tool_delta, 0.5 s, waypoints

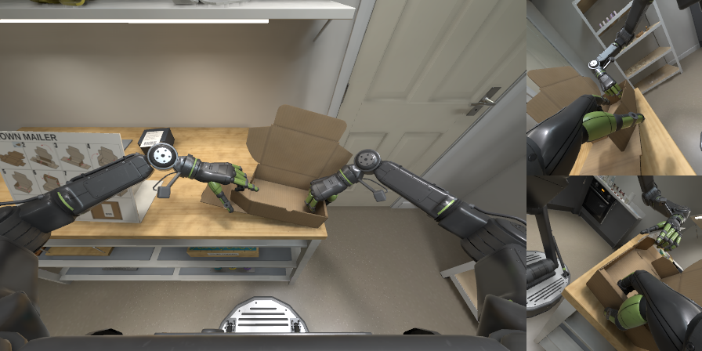R 184 536 328, -13 99 -3, -97 -13 -22, 5, tips 18 34 124, 22 56 123, 6 53 122, -10 44 57, -22 42 51. L -87 447 319, 35 94 -3, -94 35 -7, 34, tips 69 -39 115, 17 -119 118, 4 -58 107, -13 -62 110, -39 -67 102. Base. Head 0 48. Camera 1423, 0 74 67, 100 0 0

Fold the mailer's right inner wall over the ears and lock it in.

R500500500500500500495t500518494i499491497m500498499r500499499l500499500 L500500500500500500538t447552509i498513506m502514466r503522456l518529457 B500500500
